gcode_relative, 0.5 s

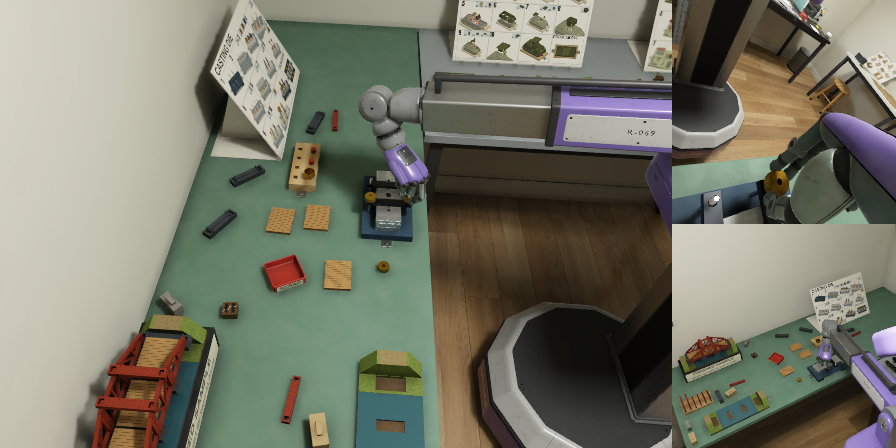R 635 -80 88, 0 1 -100, -74 68 1, 18, tips 14 27 122, 24 60 122, 6 62 123, -8 29 64, -17 31 57. Base. Camera 758 807 975, 3 -66 -75, -100 -7 2

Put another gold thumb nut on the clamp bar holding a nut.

G91 G1 X0.0 Y0.0 Z-6.1 A0.0 B0.1 C-1.0 S3.5
M100 (thumb) 0.9 1.1 -0.1
M100 (index) -1.1 -1.2 0.0
M100 (middle) 0.2 -0.9 -0.5
